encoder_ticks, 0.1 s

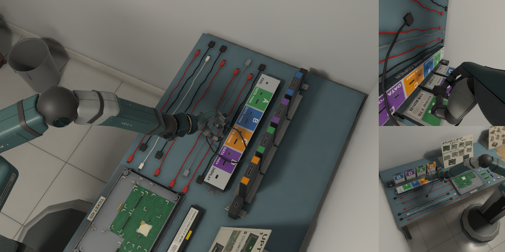R joints 54 70 74 -25 -67, 486 -633 130, -11 -80 -59, 99 -12 -2, 8, tips 17 30 107, 18 62 108, 7 45 63. Torso joints 768. Base. Camera -113 -793 1431, 40 20 -89, 30 -95 -7
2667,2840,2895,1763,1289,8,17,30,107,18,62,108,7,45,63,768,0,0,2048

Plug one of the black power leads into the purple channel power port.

2665,2843,2890,1765,1288,0,18,46,99,21,46,99,7,45,63,769,-33,1,2005
